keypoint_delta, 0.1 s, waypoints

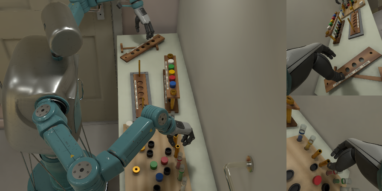R 136 955 689, 0 100 0, 96 0 27, 25, tips 15 27 124, 21 67 126, 4 67 125. L 4 957 1393, 0 100 -1, -68 0 74, 68, tips 15 -5 124, 21 -88 126, 4 -88 125. Base. Camera 1066, 0 72 70, 100 0 0

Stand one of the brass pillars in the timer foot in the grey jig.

R500503500504500501495500498t500499499i500500500m500499500 L499536502500500494500500506i500500500m500500500 B500500500
